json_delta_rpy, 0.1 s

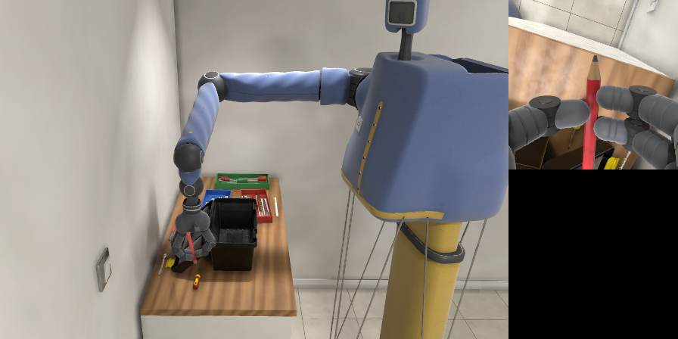R 725 19 201, 2 1 -100, 99 11 2, 4, tips 0 -15 159, 15 12 160, -15 12 160. Base. Camera 718 1294 1061, -14 -91 -39, -99 15 1

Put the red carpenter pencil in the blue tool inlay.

{"arm": {"position": {"x": -10.2, "y": -22.3, "z": 0.3}, "rotation": {"roll": 0.0, "pitch": -0.2, "yaw": 4.9}, "grip": 0.00}}
